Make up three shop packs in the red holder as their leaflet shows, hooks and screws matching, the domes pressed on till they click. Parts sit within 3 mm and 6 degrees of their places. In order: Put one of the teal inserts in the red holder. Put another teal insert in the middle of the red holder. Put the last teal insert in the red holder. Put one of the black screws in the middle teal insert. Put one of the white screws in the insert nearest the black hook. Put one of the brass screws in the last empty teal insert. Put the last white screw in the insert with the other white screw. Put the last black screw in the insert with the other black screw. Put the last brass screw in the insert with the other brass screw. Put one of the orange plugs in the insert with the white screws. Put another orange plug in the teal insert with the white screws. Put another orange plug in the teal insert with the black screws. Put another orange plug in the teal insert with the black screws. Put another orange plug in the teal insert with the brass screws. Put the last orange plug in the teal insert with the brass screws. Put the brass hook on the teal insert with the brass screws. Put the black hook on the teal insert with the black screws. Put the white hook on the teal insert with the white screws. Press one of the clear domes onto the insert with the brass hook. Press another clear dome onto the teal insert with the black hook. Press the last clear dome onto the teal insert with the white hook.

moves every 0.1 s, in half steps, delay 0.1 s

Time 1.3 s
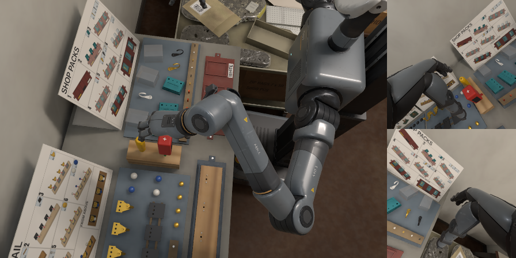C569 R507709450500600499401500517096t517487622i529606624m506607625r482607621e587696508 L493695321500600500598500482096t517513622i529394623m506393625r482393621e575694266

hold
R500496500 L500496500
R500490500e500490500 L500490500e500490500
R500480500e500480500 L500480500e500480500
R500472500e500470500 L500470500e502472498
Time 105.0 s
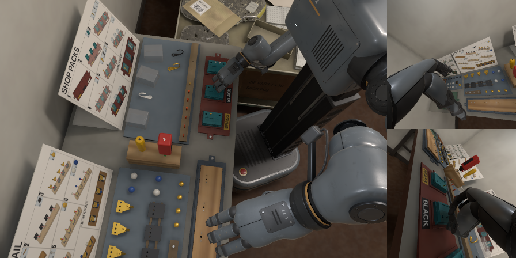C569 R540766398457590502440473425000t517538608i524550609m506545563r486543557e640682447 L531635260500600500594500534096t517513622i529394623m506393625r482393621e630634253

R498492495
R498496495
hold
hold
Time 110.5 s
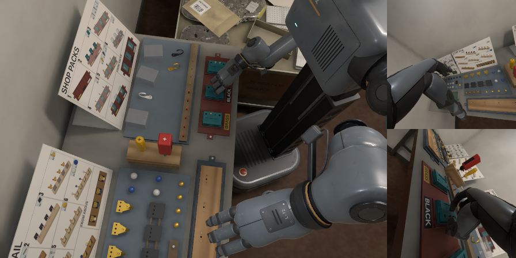C569 R540768398457590502440472425006t517530607i525561609m506543574r487540567e640683444 L531635260500600500594500534096t517513622i529394623m506393625r482393621e630634253

hold
R496488500
R487476501501502498500
R459476506503510497500t500501500
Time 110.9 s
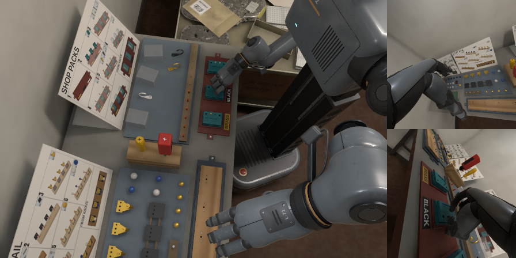C569 R538765398457590502439473425007t518529608i525561609m506543574r487540567e639683449 L531635259500600500594500534096t517513622i529394623m506393625r482393621e630634253

R432482511507520494500t500503499e414536594
R413490515508526490500e389546585
R406496516509526488500
R417498512510524491500
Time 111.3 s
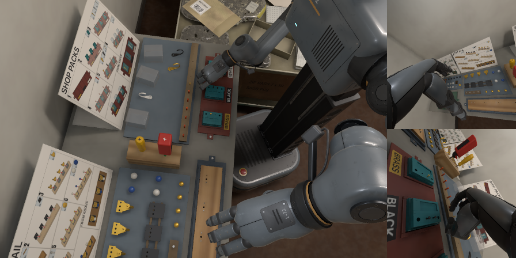C569 R521763401465593514425481436004t518531608i525561609m506543575r487540567e618692465 L531635260500600500594500534096t517513622i529394623m506393625r482393621e630634253

R437498508508520495500
R462502505504512495500
R482508504503506499500
R492508504502502501500
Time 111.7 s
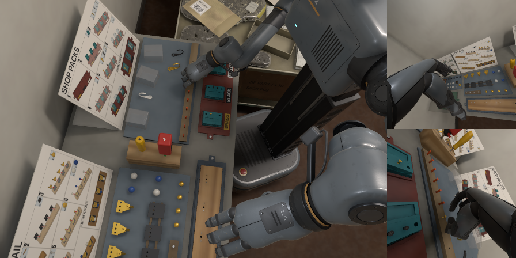C569 R512764403470593521419486443004t518532608i525561609m506543575r487540567e610697462 L531635259500600500594500534096t517513622i529394623m506393625r482393621e630634253

R497506501
hold
hold
hold
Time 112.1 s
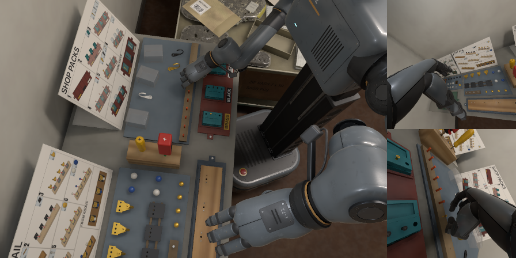C569 R511765403470593521419486443004t518532608i525561609m506543575r487540567e610697462 L531635260500600500594500534096t517513622i529394623m506393625r482393621e630634253

R502500501
hold
hold
hold
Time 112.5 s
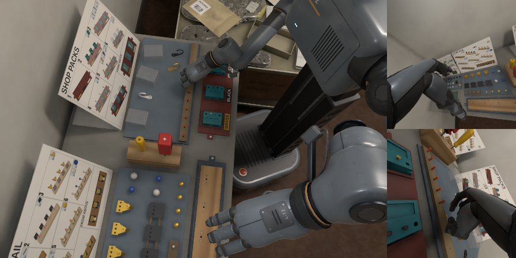C569 R511765403470593521419486443004t518532608i525561609m506543575r487540567e610697462 L531635260500600500594500534096t517513622i529394623m506393625r482393621e630634253

hold
R501508498
R501514498
R498518499
R498518499
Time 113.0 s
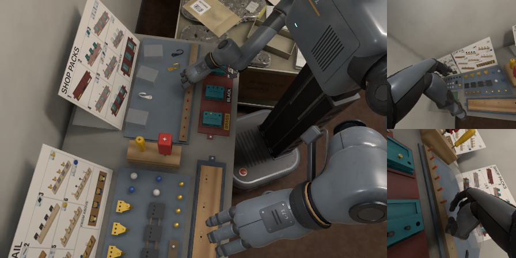C569 R511767402470593521419486443004t518532608i525561609m506543575r487540567e610698461 L531635260500600500594500534096t517513622i529394623m506393625r482393621e630634253

R500516500
R500512500
hold
hold
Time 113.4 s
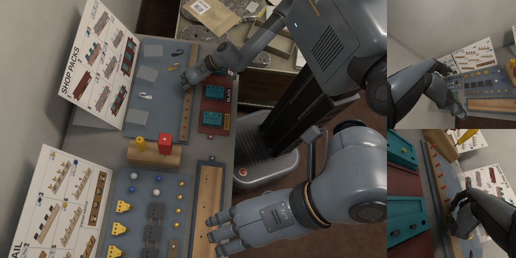C569 R511770402470593521419486443004t517532607i525561609m506543575r487540567e610699459 L531635260500600500594500534096t517513622i529394623m506393625r482393621e630634253

Rt500501500i500498500
Rt500503500i500496500
Ri500496500
Rt500503500i500495500
Rt500503500i500495500
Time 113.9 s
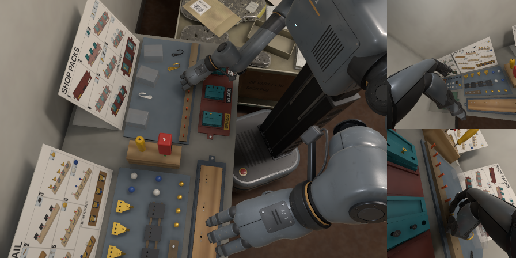C569 R511770402470593521419486443000t517534607i525558609m506543575r487540567e610699459 L531635260500600500594500534096t517513622i529394623m506393625r482393621e630634253

Rt500503500i500495500
Rt500503500i500495500
Rt500504500
Rt500500499i500500499
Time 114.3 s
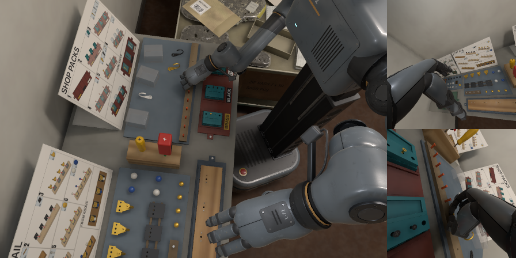C569 R511770402470593521419486443000t517537608i524552609m506543575r487540567e610699459 L531635259500600500594500534096t517513622i529394623m506393625r482393621e630634253

Rt501502498i500498498m500500499r500500499
Rt501504497i500496497m500500497r500500497
R500500500t501503499i500497499
Rt500501500i500499500m500500497r500500497
